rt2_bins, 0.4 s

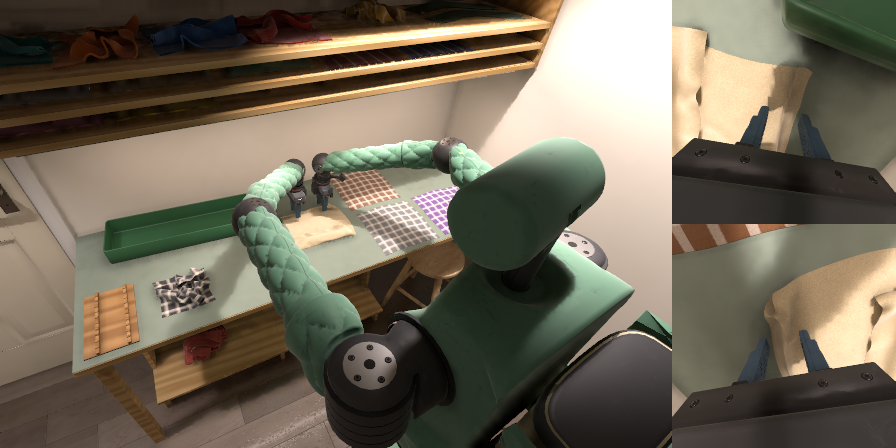R 976 -201 29, -1 0 -100, -100 9 1, 43. L 990 -81 31, -1 1 -100, 100 -9 -1, 42. Base. Camera -77 426 1045, 61 -41 -68, -52 -85 4

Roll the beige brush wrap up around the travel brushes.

0 129 128 119 128 128 128 157 129 128 119 128 127 128 158 128 128 128
